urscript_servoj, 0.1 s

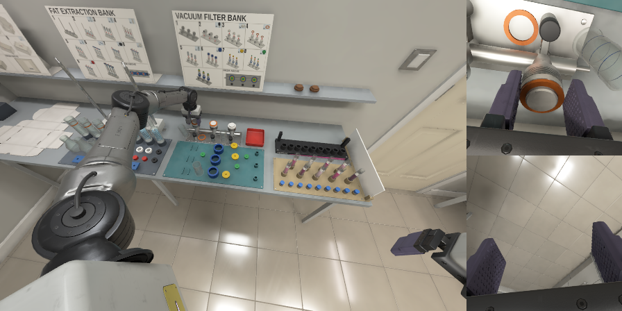R joints 105 37 -86 109 106 -98 74, 464 -137 1199, 0 0 -100, 0 -100 0, 94. L joints 73 74 -104 49 107 -65 18, 408 761 887, -1 1 -100, -73 68 1, 47. Torso joints 375. Head 55 54. Camera 201 60 1514, 33 48 -81, 82 -57 0
servoj([1.8329, 0.6529, -1.4992, 1.9107, 1.8461, -1.7159, 1.2850]) # right
rq_move(0) # right
servoj([1.2793, 1.2995, -1.8072, 0.8470, 1.8614, -1.1382, 0.3170]) # left
rq_move(127) # left
set_torso([0.375])
set_head([0.9662, 0.9492])

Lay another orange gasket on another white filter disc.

servoj([1.2771, 1.2979, -1.8072, 0.8435, 1.8634, -1.1372, 0.3147]) # left
rq_move(86) # left
